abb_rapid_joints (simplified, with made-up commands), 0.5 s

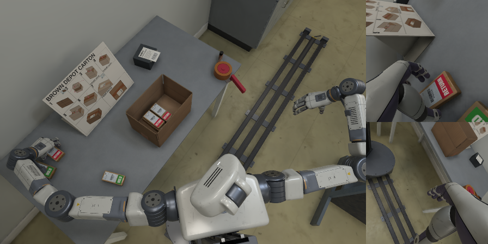R joints 33 95 -18 86 121 -100 -76, 380 -546 234, -4 -17 -98, 23 96 -17, 96, tips 15 -12 123, 21 106 124, 4 107 125, -12 107 122, -28 104 102. L joints 61 81 -72 43 131 -65 -98, 458 735 43, 13 21 -97, -74 67 5, 70, tips 16 -3 125, 24 -88 125, 6 -88 125, -10 -41 66, -21 -40 59. Torso joints 609. Base. Camera 8 160 1227, 39 -10 -92, -17 -98 3
T_ROB_R: MoveAbsJ [33.0,95.2,-18.4,85.8,120.5,-99.8,-76.4], v10, fine, tool0;
T_ROB_R: g_MoveTo 96.0;
T_ROB_R: Set_thumb [14.7,-12.5,122.9];
T_ROB_R: Set_index [20.8,105.7,124.0];
T_ROB_R: Set_middle [4.1,106.7,125.3];
T_ROB_R: Set_ring [-12.3,106.8,121.7];
T_ROB_R: Set_little [-28.0,104.3,102.3];
T_ROB_L: MoveAbsJ [60.6,81.0,-72.2,42.6,131.0,-65.2,-98.1], v10, fine, tool0;
T_ROB_L: g_MoveTo 69.8;
T_ROB_L: Set_thumb [15.5,-3.3,124.6];
T_ROB_L: Set_index [23.9,-88.3,125.3];
T_ROB_L: Set_middle [6.1,-87.7,125.4];
T_ROB_L: Set_ring [-9.8,-40.7,65.6];
T_ROB_L: Set_little [-21.1,-39.5,59.2];
Set_torso [609.0];
Set_base [0.0,0.0,0.0];

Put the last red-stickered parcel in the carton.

T_ROB_R: Set_thumb [14.7,-12.6,123.3];
T_ROB_R: Set_index [20.7,106.1,124.6];
T_ROB_R: Set_middle [4.0,107.0,125.3];
T_ROB_R: Set_little [-28.6,104.2,102.5];
T_ROB_L: MoveAbsJ [57.9,79.7,-72.2,40.9,133.5,-63.7,-100.3], v40, fine, tool0;
T_ROB_L: g_MoveTo 53.2;
T_ROB_L: Set_thumb [14.8,-10.9,124.6];
T_ROB_L: Set_index [23.8,-78.4,125.3];
T_ROB_L: Set_middle [6.0,-77.8,125.5];
T_ROB_L: Set_little [-20.9,-39.6,59.3];
